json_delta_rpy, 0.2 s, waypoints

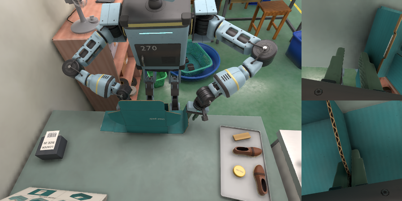R 420 -170 358, 33 1 -95, 3 -100 0, 3. L 401 201 391, 2 -25 -97, 2 -97 25, 25. Base. Camera 955 105 1280, -60 -13 -79, -10 99 -9

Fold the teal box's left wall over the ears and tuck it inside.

{"right": {"position": {"x": -1.2, "y": 0.4, "z": -8.0}, "rotation": {"roll": 0.5, "pitch": -0.3, "yaw": 0.1}, "grip": 0.00}, "left": {"position": {"x": -1.7, "y": -8.8, "z": -9.4}, "rotation": {"roll": -0.7, "pitch": -0.4, "yaw": -0.4}, "grip": 0.20}, "base": {"forward": -0.2, "left": 0.1, "turn_left": 0.0}}
